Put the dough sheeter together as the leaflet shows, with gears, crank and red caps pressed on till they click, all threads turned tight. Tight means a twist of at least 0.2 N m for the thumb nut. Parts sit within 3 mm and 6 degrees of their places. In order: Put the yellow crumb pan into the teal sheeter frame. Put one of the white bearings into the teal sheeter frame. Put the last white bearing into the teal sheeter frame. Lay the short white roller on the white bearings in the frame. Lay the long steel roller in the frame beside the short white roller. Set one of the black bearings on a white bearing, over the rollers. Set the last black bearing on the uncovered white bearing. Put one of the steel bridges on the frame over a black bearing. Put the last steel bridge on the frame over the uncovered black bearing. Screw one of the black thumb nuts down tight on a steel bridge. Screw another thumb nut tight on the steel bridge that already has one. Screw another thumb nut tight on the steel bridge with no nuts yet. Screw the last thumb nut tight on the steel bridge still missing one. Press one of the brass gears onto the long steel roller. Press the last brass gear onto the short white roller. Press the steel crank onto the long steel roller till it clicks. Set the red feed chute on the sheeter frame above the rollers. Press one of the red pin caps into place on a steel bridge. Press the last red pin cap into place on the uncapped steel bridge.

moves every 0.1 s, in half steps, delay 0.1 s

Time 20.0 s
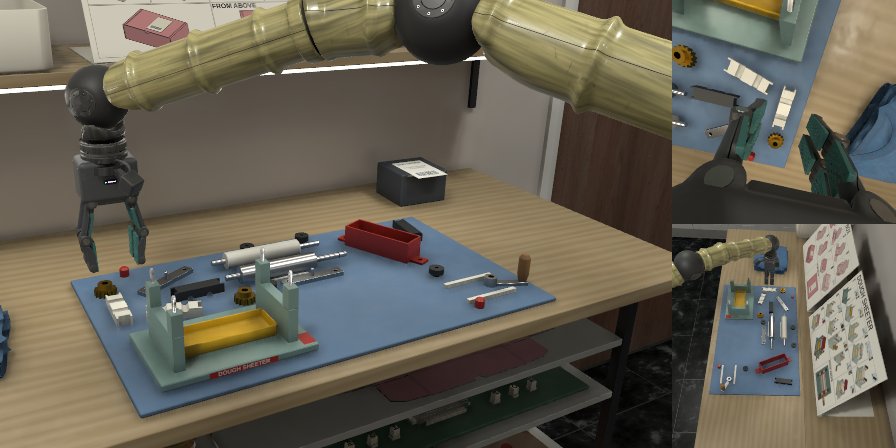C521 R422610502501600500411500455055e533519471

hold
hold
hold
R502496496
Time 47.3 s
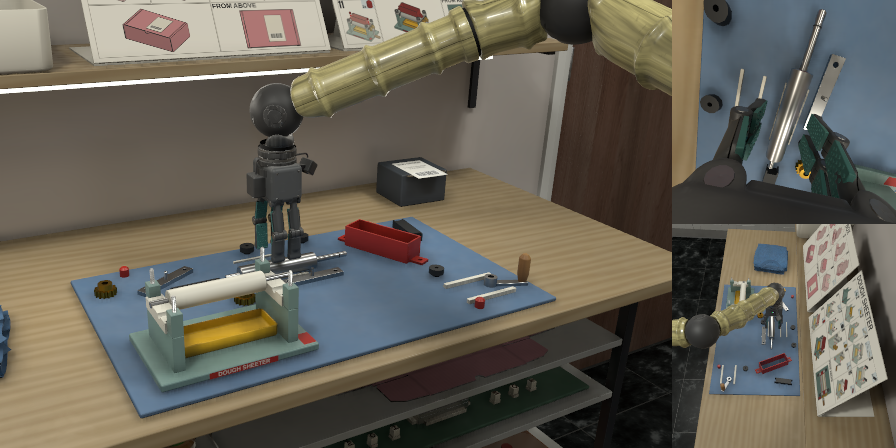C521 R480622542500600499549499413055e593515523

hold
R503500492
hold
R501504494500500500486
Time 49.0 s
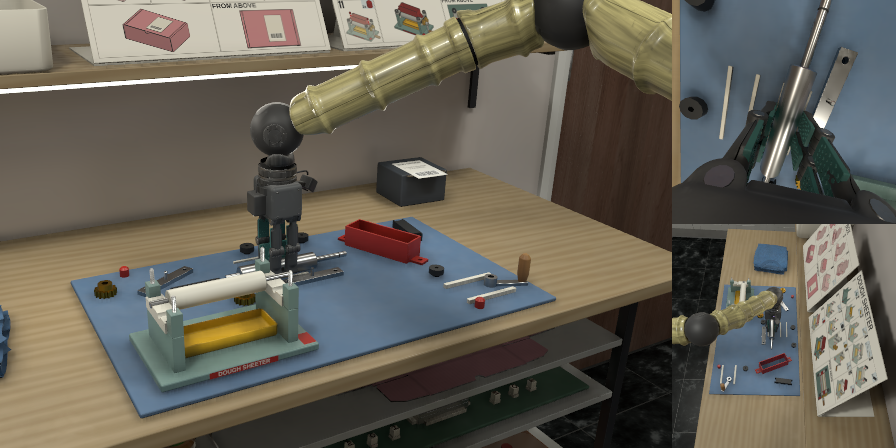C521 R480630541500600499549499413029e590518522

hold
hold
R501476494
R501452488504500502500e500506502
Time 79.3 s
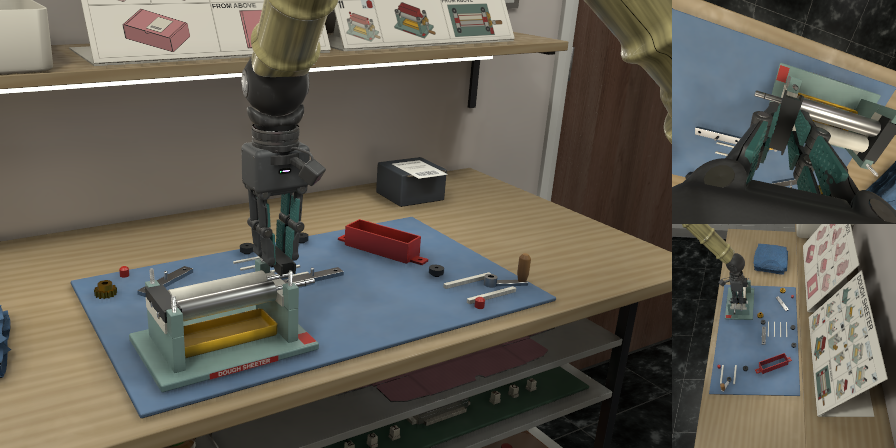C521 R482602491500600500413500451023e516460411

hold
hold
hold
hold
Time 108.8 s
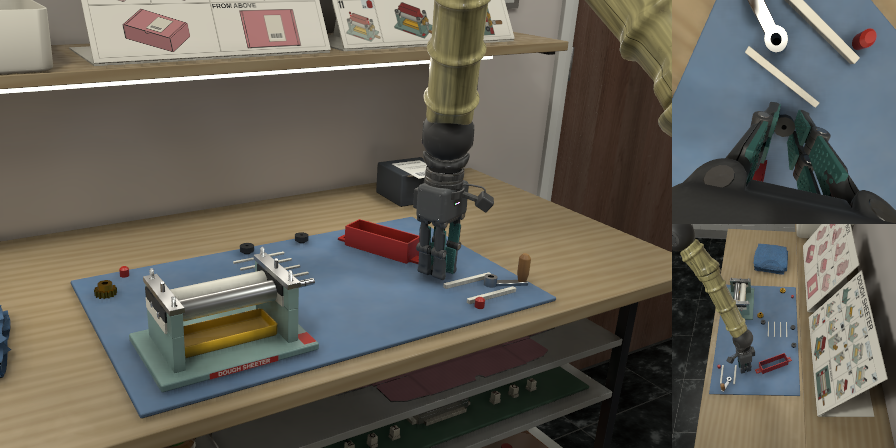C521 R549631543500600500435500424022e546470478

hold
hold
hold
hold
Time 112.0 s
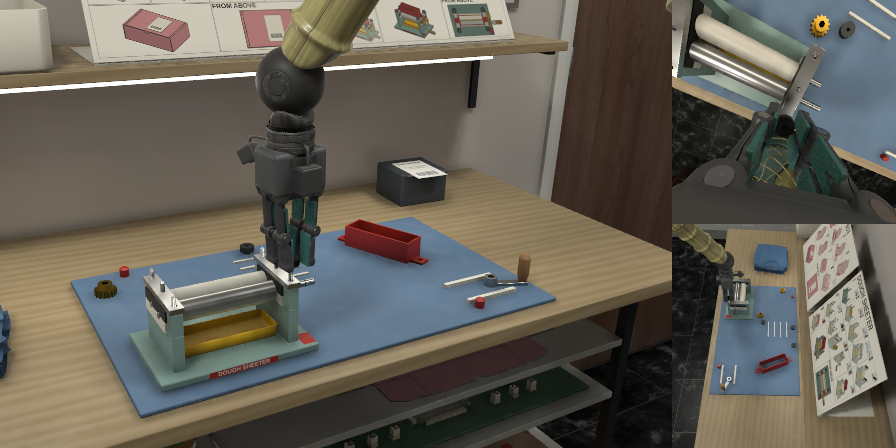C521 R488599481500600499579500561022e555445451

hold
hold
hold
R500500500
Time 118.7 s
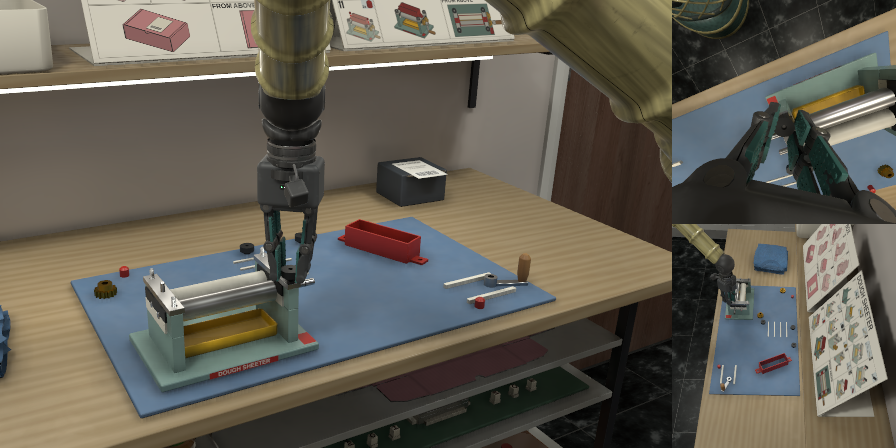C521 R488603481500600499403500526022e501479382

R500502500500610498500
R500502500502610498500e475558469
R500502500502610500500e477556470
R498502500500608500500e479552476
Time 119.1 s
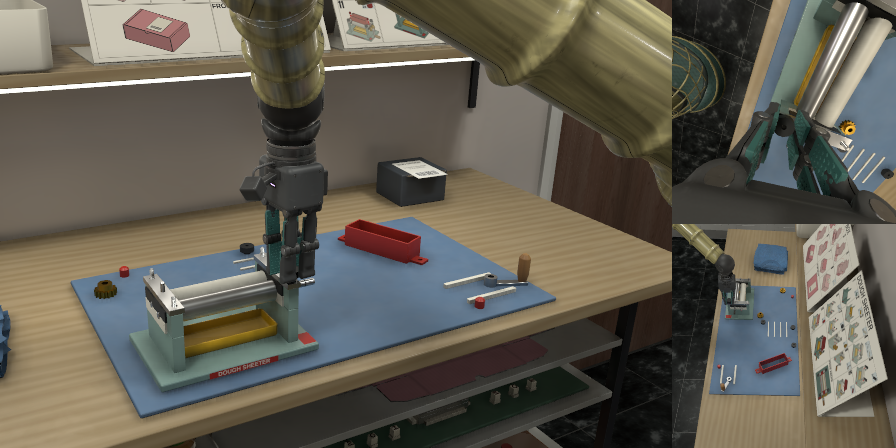C521 R488604481500600499444501583022e495491374

R498502500500608500500
R498502500500608500500e484546480
R498502500500608500500
R498502500500608500500e486544483
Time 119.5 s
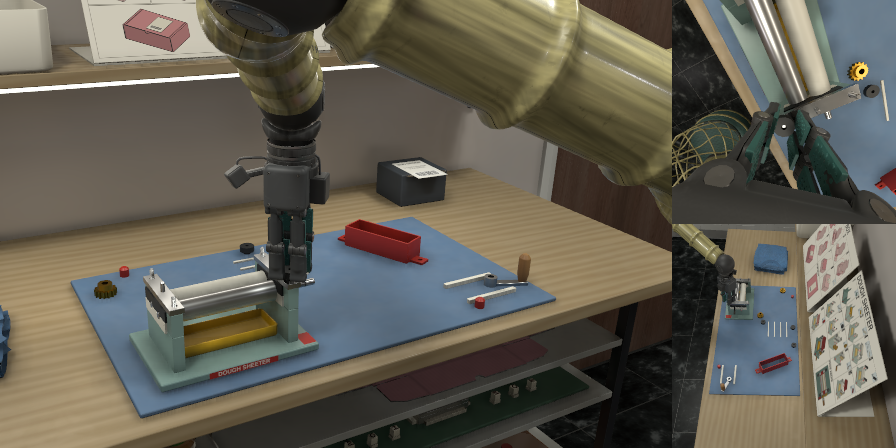C521 R488604481500600499529501596022e491500370

R498502500500608500500
R498502500500608498500e487542487
R498502500500586498513
R498502500502546500500
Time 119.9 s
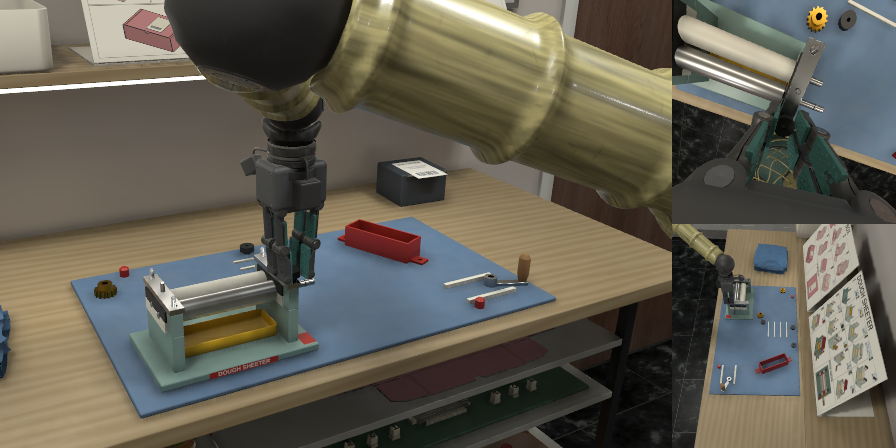C521 R488604481500600499588501547022e489509367

R500502500502492500500e500504498
R502498500500438500500e505486506
R500498500500406500500
R500498500500394500500e511462511
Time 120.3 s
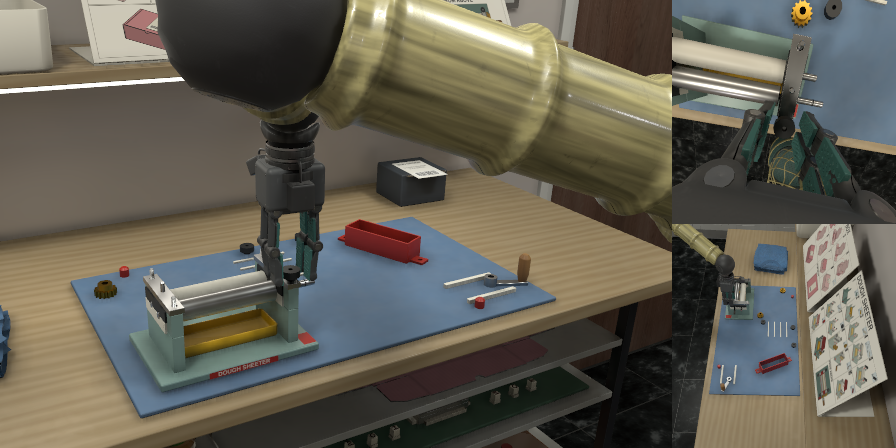C521 R488604481500600500588500548035e489509367

R502498498500392500500e511464511
R502498498500394500500e511464513
R502498498500394500500e514460517
R500498500500394500500e514458519
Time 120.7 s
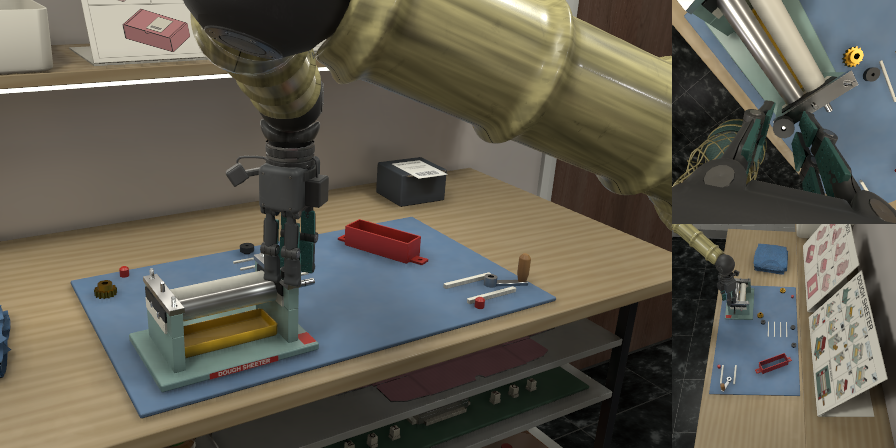C521 R488604481500600500538500593035e491501369

R500500500500394500500e516458520
R502500500500394500500e518456522
R502498500500392500500
R500498498500390500500e521450528
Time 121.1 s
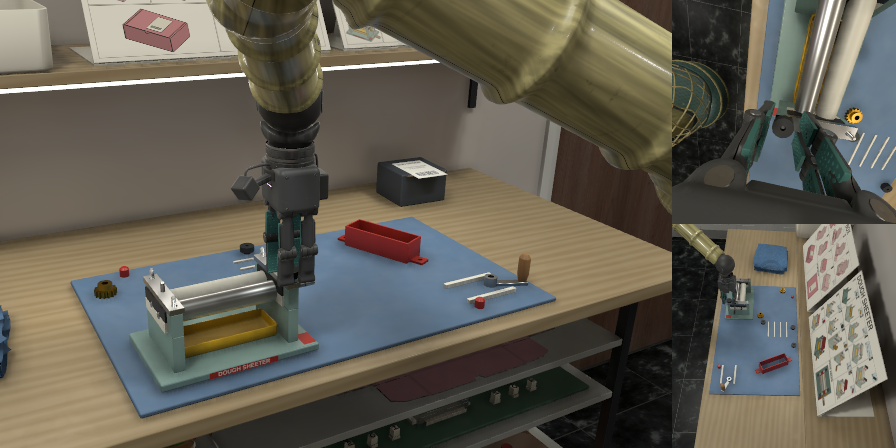C521 R488604481500600500452500588035e494492374

R502498500500390500500
R500498500500390500500e526448535
R500498500500388500500
R502498500500388500500e533446543
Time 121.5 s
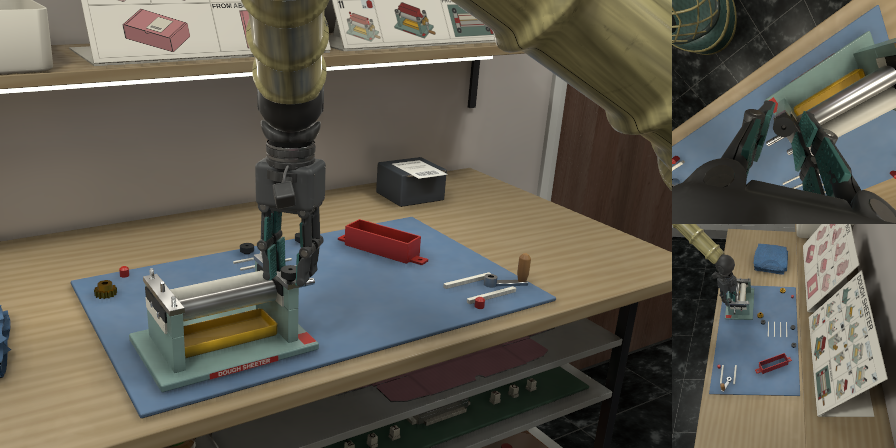C521 R488604481500600500406500535035e500480381

R502498498500388500500
R502500498500388500500e540446552
R500498500500396500485
R500498500500436500500
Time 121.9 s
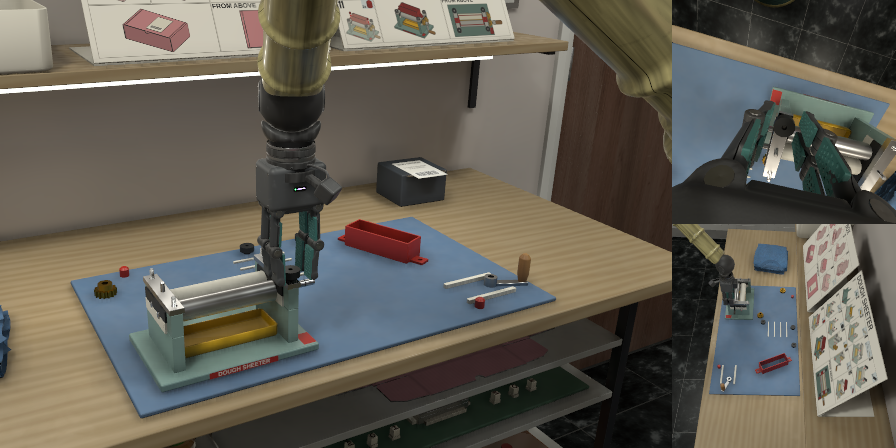C521 R488604481500600500411500454035e508468391

R500498498500488500500
R500498500500546500500e477528470
R500498500500590500500
R500498500502610498496
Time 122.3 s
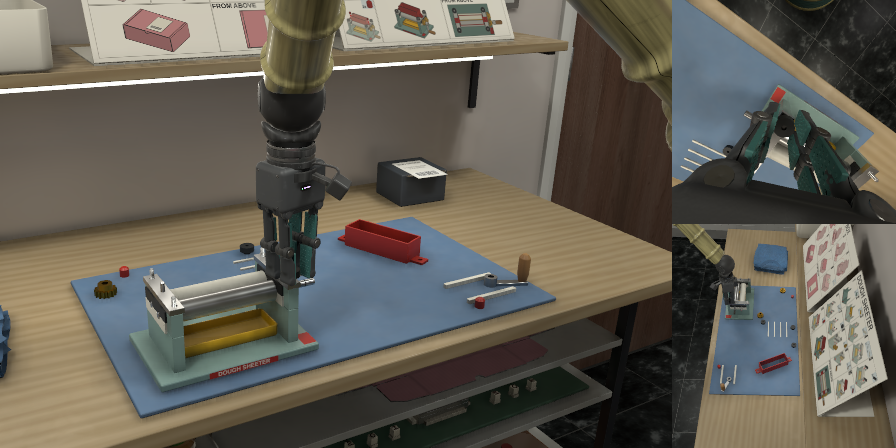C521 R488604481500600499430499428023e509466394

R500498500502614498500e455566440
R500498500502614500500
R500498500502614500500e462566450
R500498500502614498500
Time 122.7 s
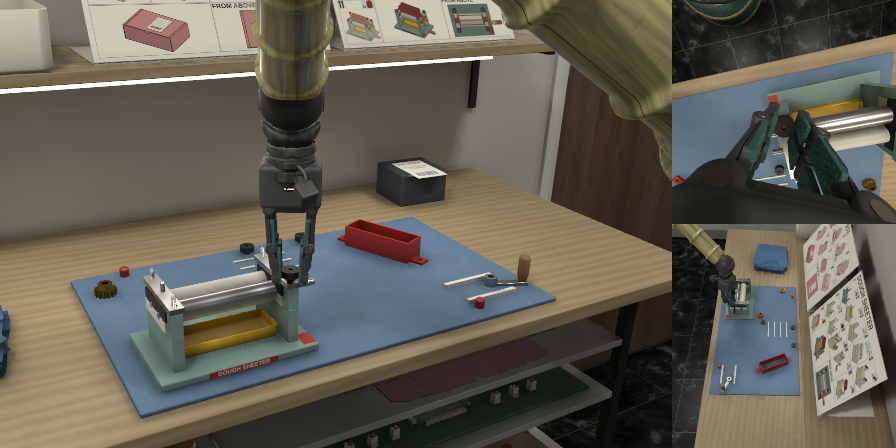C521 R488604481500600499400500509023e501478383

R500498500502612498500e470562461
R500498500500610500500e474558467
R500498500500610500500
R500500500502608500500e481548474
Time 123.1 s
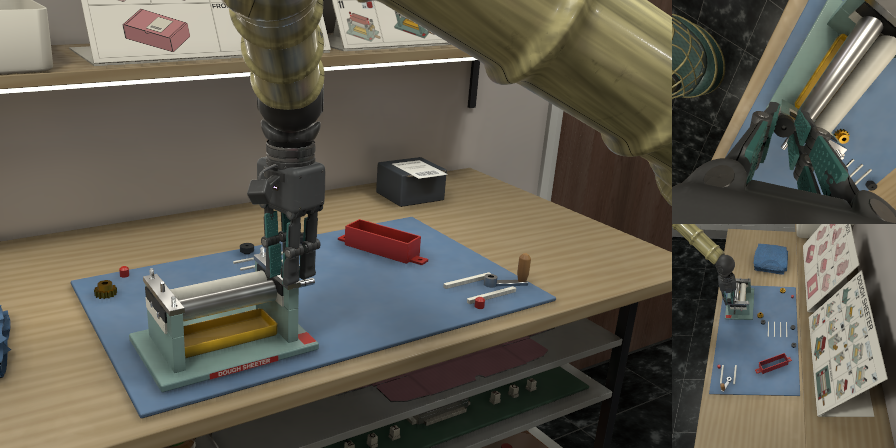C521 R488604481500600499439501579023e495490375

R498500500502608500500e481550476
R498500500502608500500e484546478
R498498500502606500500e486544479
R498500500500606500500e484546484
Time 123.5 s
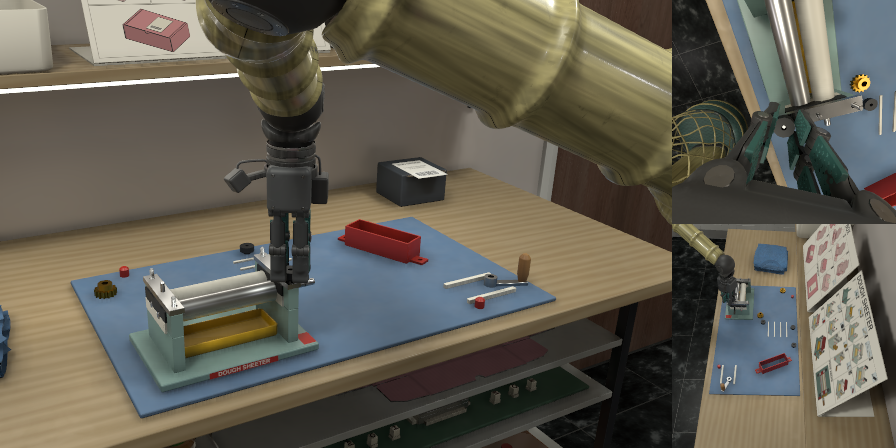C521 R488604481500600499504501600023e492500370

R498500500500608500500
R498500500502608500500e490536485
R498500500502608500500e490540485
R498500500502584500500
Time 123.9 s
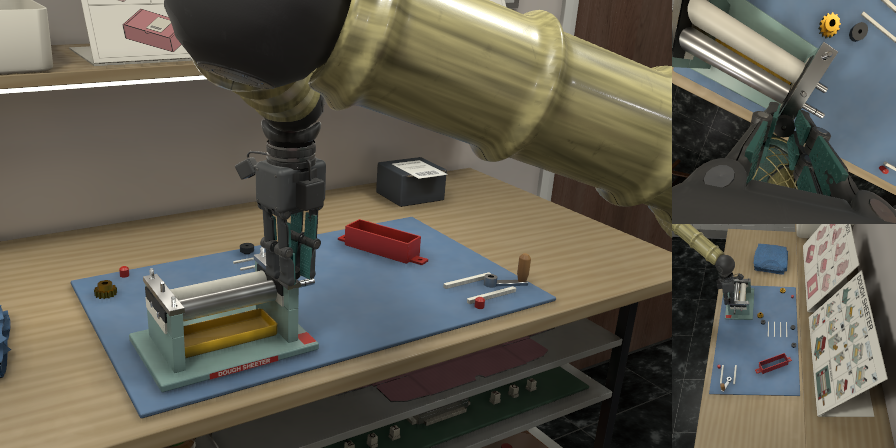C521 R488604481500600499580501560023e489508367

R498500500502540500500
R498498502500510500500
hold
hold
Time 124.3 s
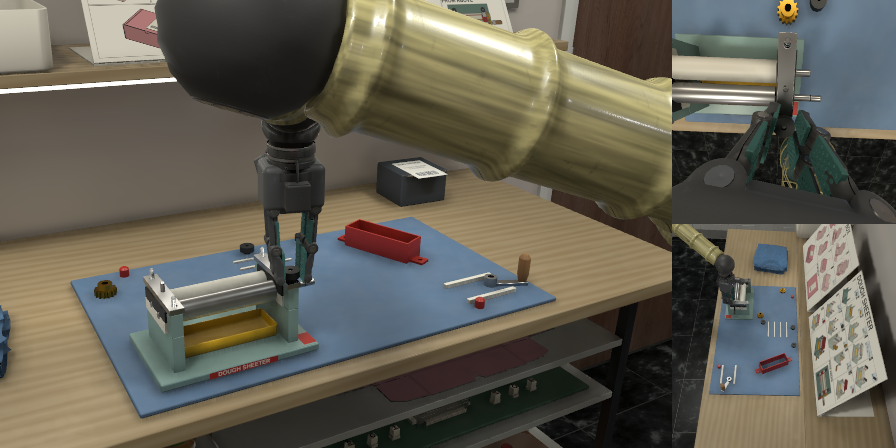C521 R488604481500600499597500526023e488511366

R500500500
hold
hold
hold
R500500500500500500500
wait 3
R500500500500502500512
R498500500502496500500
R498498500502460500500e504488502
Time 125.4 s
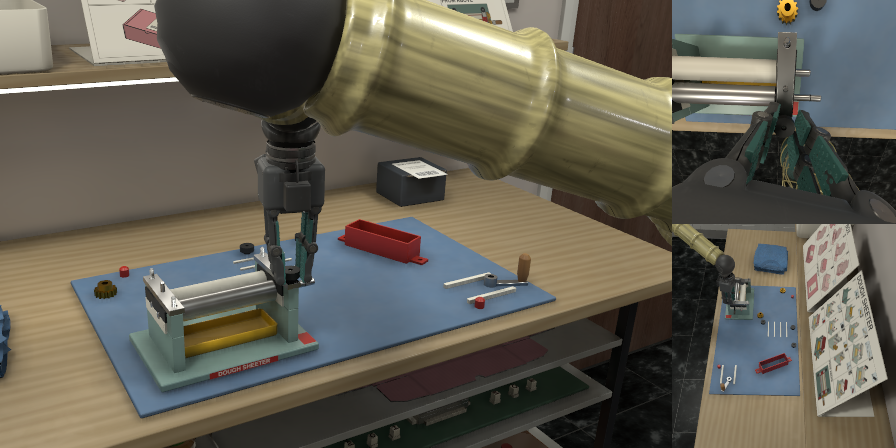C521 R488604481500600499597500525023e488511366

R500498500500418500500e507474507
R502498500500398500500e509466513
R502500500500394500500e509466513
R500498498500394500500e511462513
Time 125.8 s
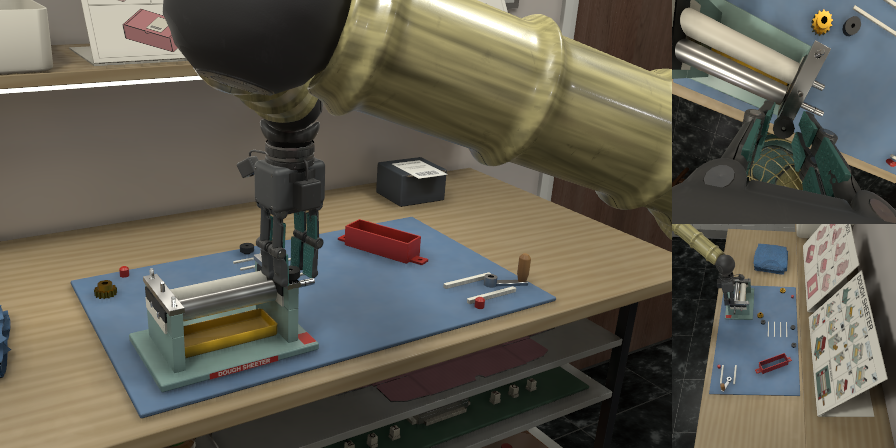C521 R488604481500600500573500568035e489507368

R500498498500394500500e514462515
R502498498500392500500e514462517
R502498500500392500500
R502498500500394500500e516454522
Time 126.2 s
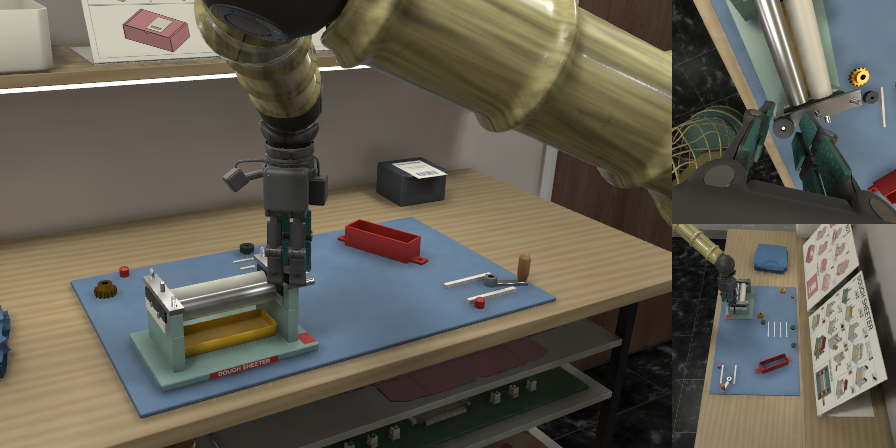C521 R488604481500600500503500600035e492499370

R502500500500394500500
R502500498500392500500e521454526
R500498498500390500500
R500498500500390500500e525450531
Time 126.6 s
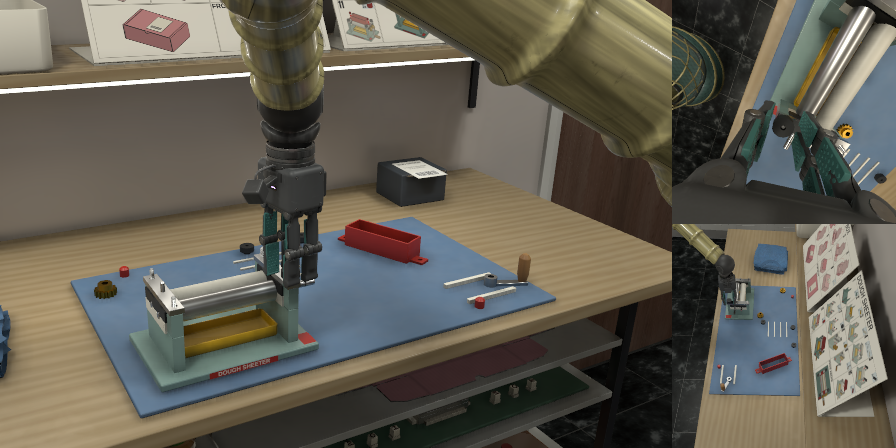C521 R488604481500600500431500572035e496488376

R500498500500390500500
R502500500500388500500e530446541
R502498500500388500500
R500498500500388500500e537444548
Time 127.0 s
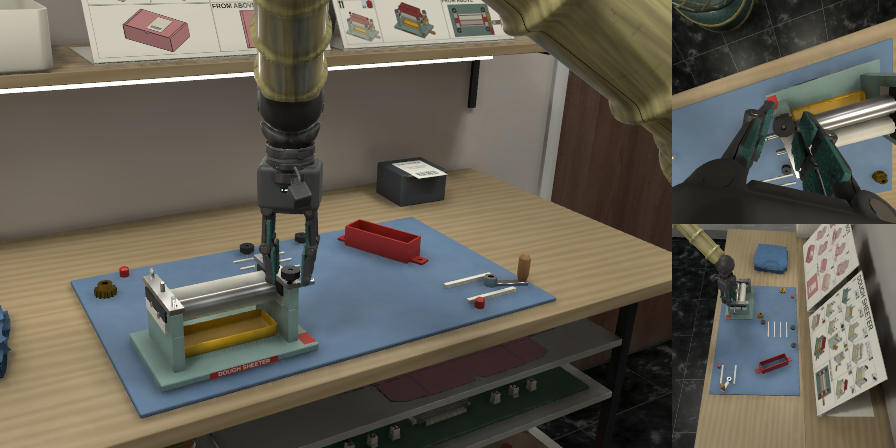C521 R488604481500600500400500498035e502477384

R500498500500388500500
R500498500500388500500e545444560
R502498500500390500500
R502498498500388500500e551450567
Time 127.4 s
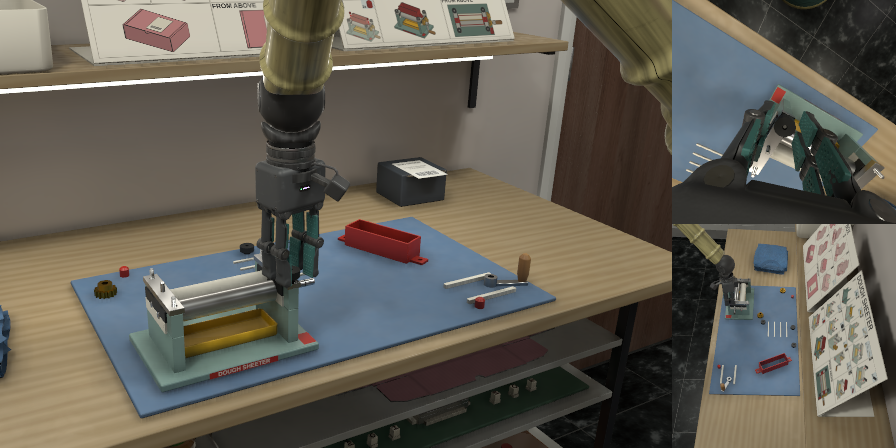C521 R488604481500600500434500425035e511464396

R500498498500388500500
R500498500500390500500
R500500500500390500500e554464575
R500500500500414500485
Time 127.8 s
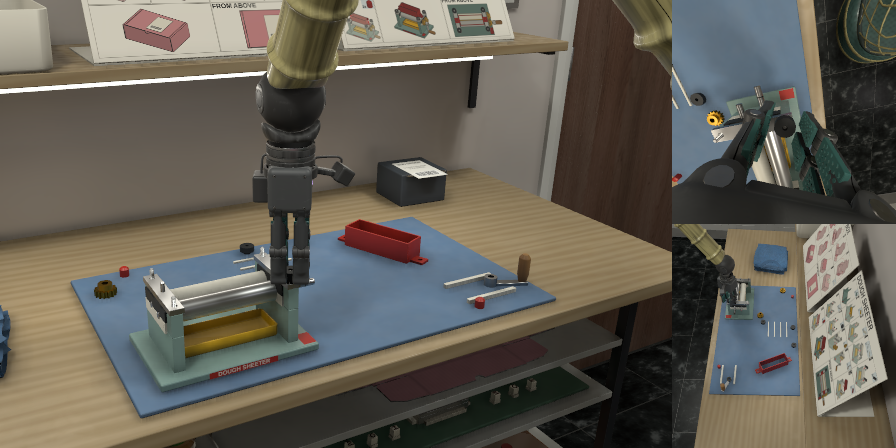C521 R488604481500600500501500400035e523454412

R500498498500460500500
R500498498500518500500
R500498500502572500500e462520448
R500498500502604500500e445534421
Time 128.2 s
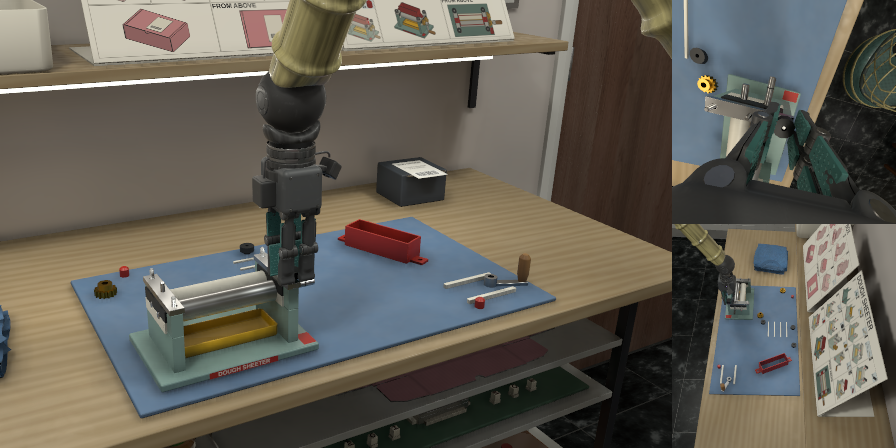C521 R488604481500600499542499409023e527452418

R500498500502614500496e439544416
R500498502502616500500
R500498502502614500500e441556420
R500498502502614500500
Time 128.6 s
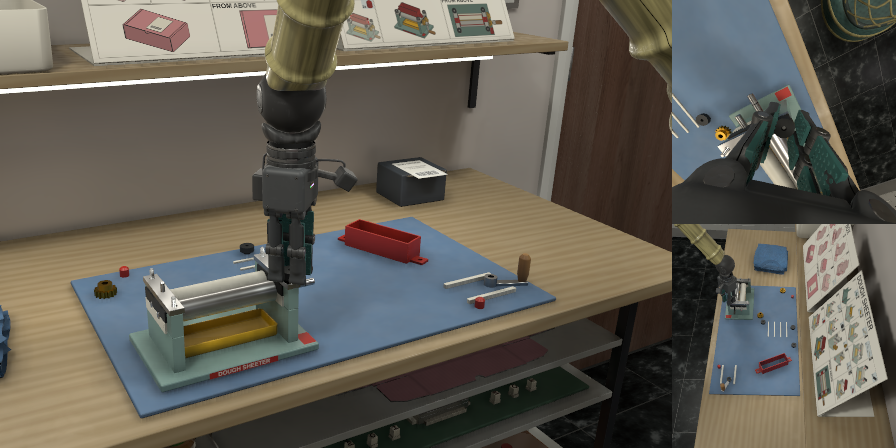C521 R488604481500600499466499406022e516459403

R500498502502616498500e446564423
R500498502502616498500
R500498500502614498500e453566435
R500498500504614500500
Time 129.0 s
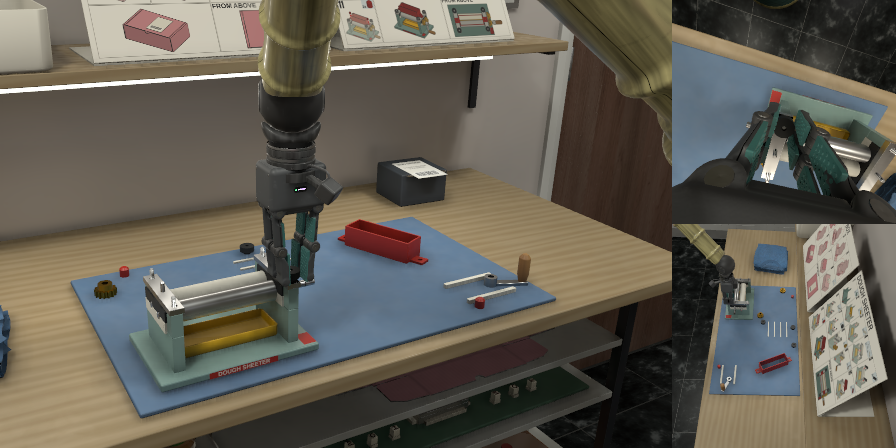C521 R488604481500600498408499462022e506471389

R500498500504616500500e460568446
R500498500502616498500e463568452
R500498500500614498500e468564459
R500498500502612500500
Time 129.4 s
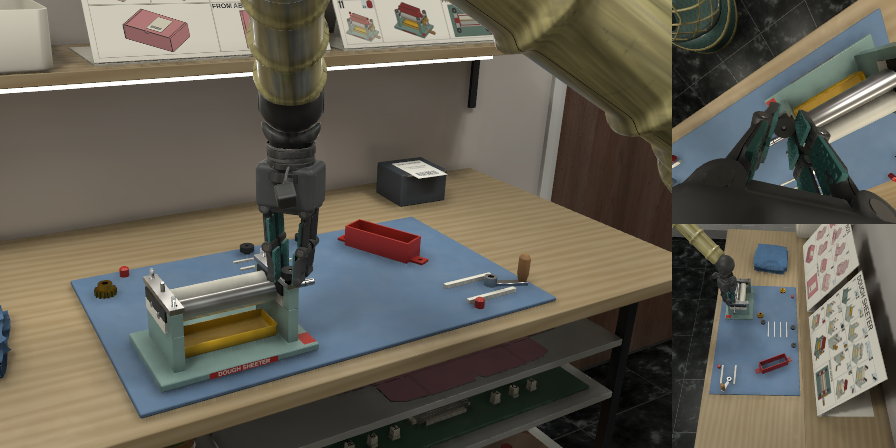C521 R488604481500600499410500543022e498484379

R500498500502612500500e477554468
R500498500502610500500e479554472
R500498500502608500500e481552474
R500498500502608500500e484548478
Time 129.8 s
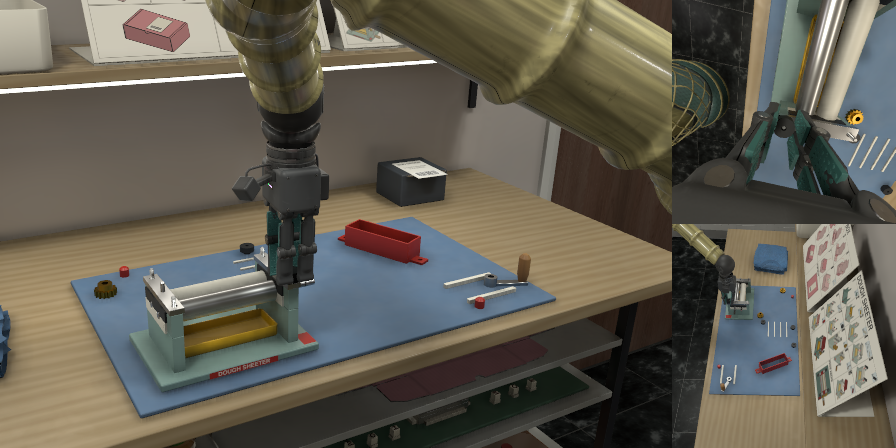C521 R488604481500600499460501592022e493495373

R500498500502608500500e484548482
R500498500500606500500
R500498500500606500500e488540485
R500498500502606500500
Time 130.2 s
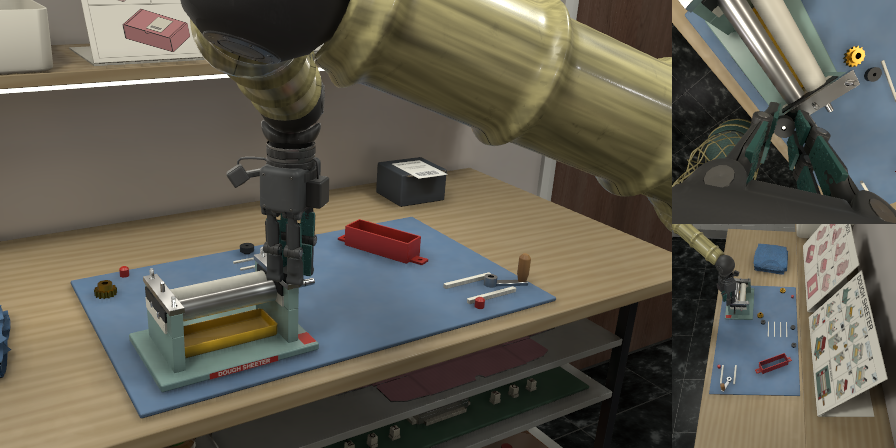C521 R488604481500600499546501589022e490503369

R498498500502606498500e489542487
R498498500500600500500
R498498500502564500500e495522492
R500498500502524500500
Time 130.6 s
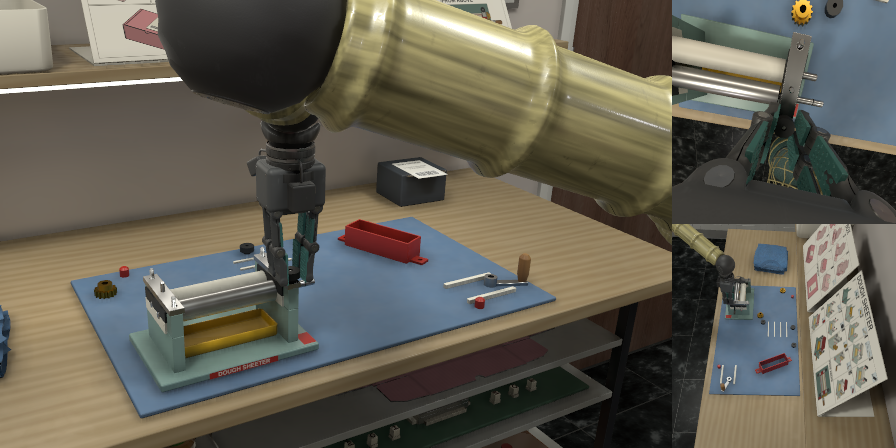C521 R488604481500600499592500540022e488511366

hold
hold
R498498500500500500513
R498496500500496500500
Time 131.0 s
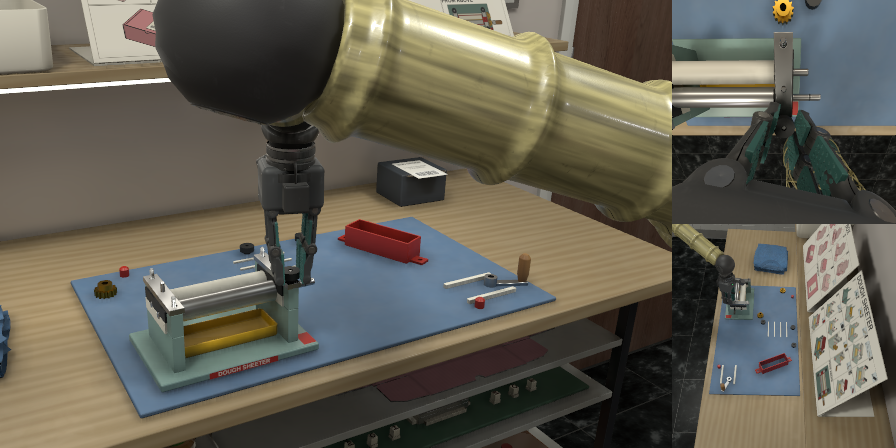C521 R488604481500600499598500521022e488512366

R500496500502458500500e502492502
R502500500500418500500e505480506
R502500498500398500500e509470509
R500498500500394502500e511464511
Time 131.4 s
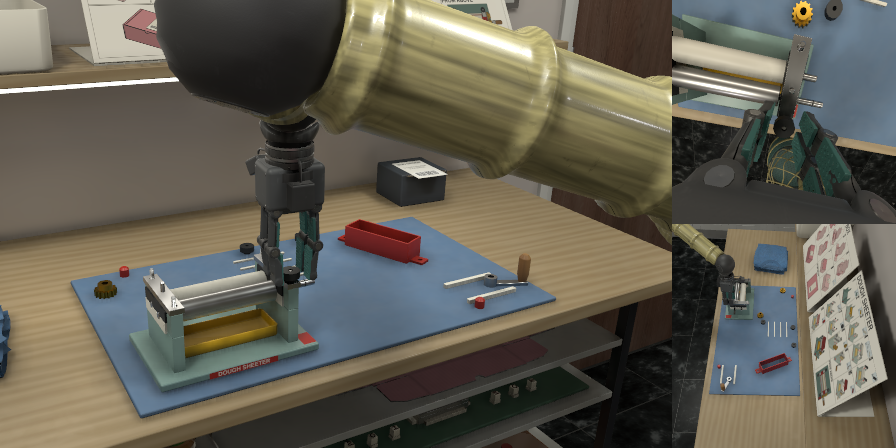C521 R488604481500600500587500549035e488510366

R500498500500392500500
R500498498500392500500e512460515
R502498498500394500500e512464515
R502500498500394500500e514462517
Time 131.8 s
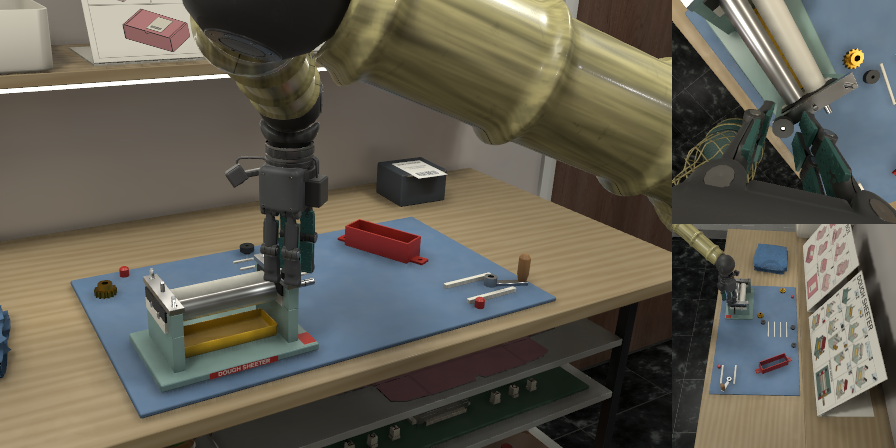C521 R488604481500600500535500593035e491502369

R502498500500394500500e516458520
R502498500500394500500
R500498500500392500500e519452524
R500498498500390500500e521454526
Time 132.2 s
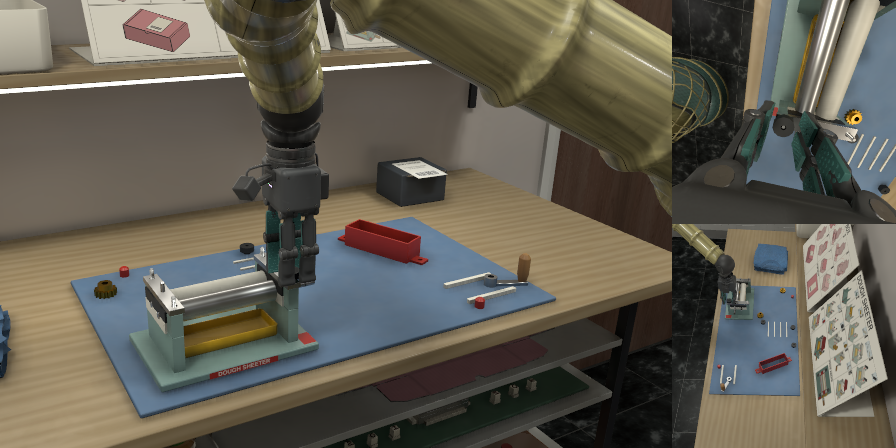C521 R488604481500600500459500591035e494492374

R500498500500390500500e523452530
R502500500500388500500
R502498500500388500500e530444539
R502498500500388500500e530448541
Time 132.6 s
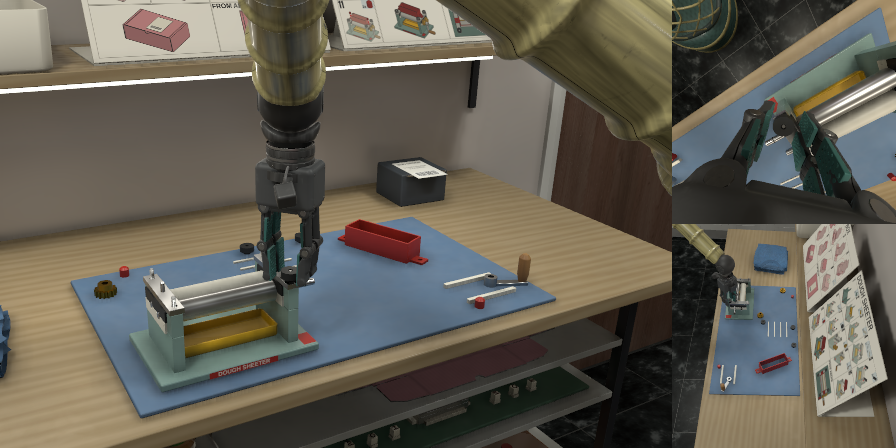C521 R488604481500600500403500522035e499482380

R500498498500388500500
R500498500500388500500e540442552
R502498500500388500500
R500498498500388500500e545446560
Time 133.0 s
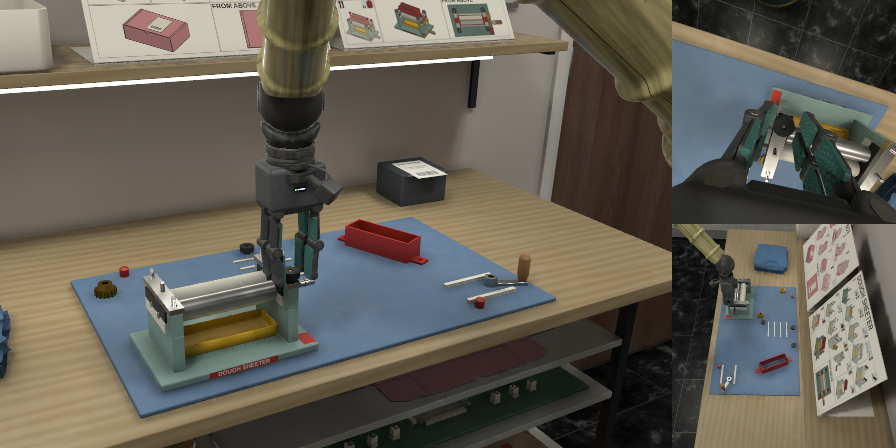C521 R488604481500600500418500443035e507469391

R500498498500390500500
R500500500500390500500e549452567
R502500500500388500500
R500498500500388500500e554460573
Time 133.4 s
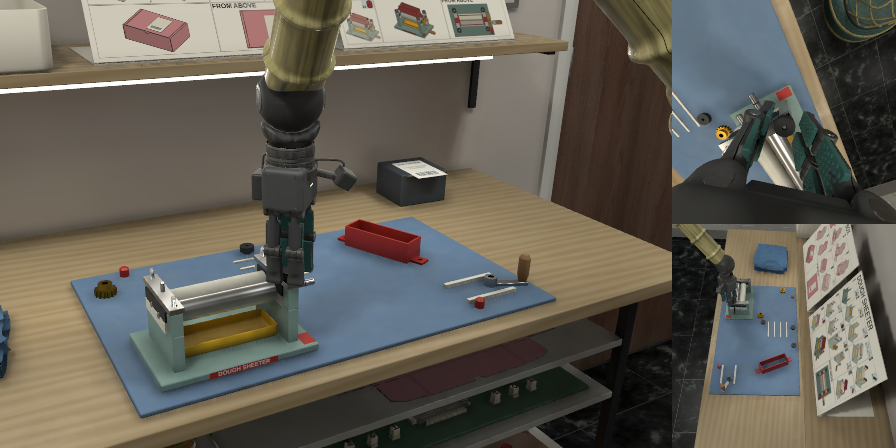C521 R488604481500600500486500401035e517458405

R500498500500414500480
hold
R500498498500518500500
R500498500502572500500e464524447
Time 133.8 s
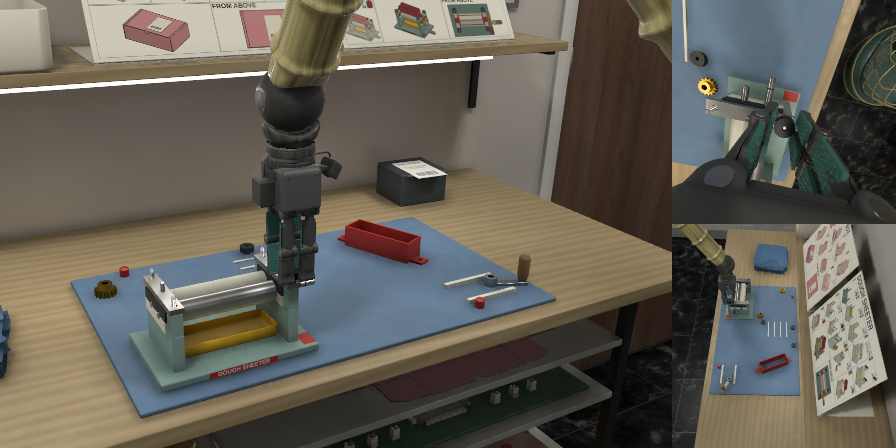C521 R488604481500600499544499410023e525452416

R500498500502604500500e446538425
R500498500502614500500e441548418
R500498500502614500490e441554420
R500498502502614500500
